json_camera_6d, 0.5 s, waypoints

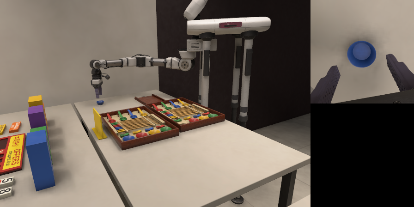R -412 -62 1672, 4 95 30, -1 30 -95, 76. Base. Camera 492, -4 -95 -30
{"arm": {"position": [-0.412, -0.062, 1.672], "rotation": [0.999, -0.040, -0.020, -0.007, 0.303, -0.953], "gripper": 0.076}, "base": [0.000, 0.000, 0.000]}

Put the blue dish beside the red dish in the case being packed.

{"arm": {"position": [-0.409, -0.018, 1.685], "rotation": [0.999, -0.038, -0.028, -0.015, 0.303, -0.953], "gripper": 0.072}, "base": [0.000, 0.000, 0.000]}
